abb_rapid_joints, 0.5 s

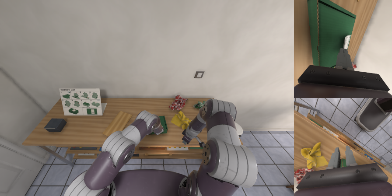R joints 18 20 56 89 5 11 -68, 379 -287 1031, 6 0 -100, -71 70 -5, 20. L joints -37 67 21 71 65 -32 -118, 568 -59 990, 70 7 -71, 70 7 71, 0. Torso joints 933. Base. Camera 26 -2 1814, 72 0 -69, 0 -100 0
T_ROB_R: MoveAbsJ [17.6,20.4,56.1,89.2,5.3,10.7,-68.4], vmax, fine, tool0;
T_ROB_R: g_MoveTo 19.9;
T_ROB_L: MoveAbsJ [-37.0,67.1,21.1,70.5,64.5,-32.2,-117.7], vmax, fine, tool0;
T_ROB_L: g_MoveTo 0.2;
Set_torso [933.3];
Set_base [0.0,0.0,0.0];

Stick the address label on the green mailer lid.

T_ROB_L: MoveAbsJ [-38.0,71.2,22.2,67.6,62.4,-33.5,-114.1], vmax, fine, tool0;
T_ROB_L: g_MoveTo 0.0;
Set_base [0.0,-0.1,0.0];
